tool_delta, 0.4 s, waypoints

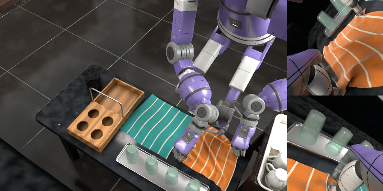R 162 1032 488, -5 100 -5, -74 -7 -67, 5, tips 15 32 124, 16 61 125, 7 44 74, -10 40 66. L 393 1032 513, 20 97 -13, 56 0 83, 6, tips 15 -32 124, 15 -61 125, 6 -44 74, -10 -40 66. Base. Camera 1485, 0 79 62, 100 0 0

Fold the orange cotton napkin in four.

R500500504500500499501t500500500i500500500m500500500r500500499 L500499504500500500494t501488496i502512496m500500497r500500497 B500500500
